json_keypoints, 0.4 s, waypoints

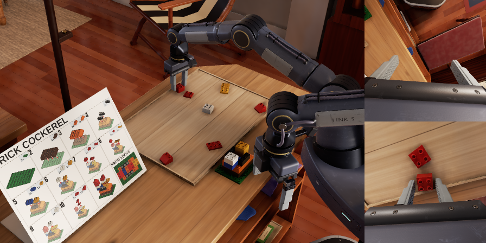R 359 -738 33, 0 0 -100, 95 31 0, 42. L 444 40 268, 0 0 -100, 0 100 0, 110. Base. Camera 929 653 1084, -30 -71 -64, -92 38 1
{"right": {"points": [358.9, -738.1, 152.7, 329.9, -747.4, 32.5, 388.6, -728.4, 32.8]}, "left": {"points": [444.1, 40.0, 388.4, 443.9, 105.2, 268.5, 443.9, -24.8, 268.3]}, "base": [0.0, 0.0, 0.000]}

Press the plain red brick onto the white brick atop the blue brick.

{"right": {"points": [358.8, -737.1, 146.8, 349.0, -740.3, 26.7, 369.7, -733.6, 26.8]}, "left": {"points": [443.8, 40.5, 388.5, 443.7, 105.6, 268.5, 443.7, -24.4, 268.4]}}
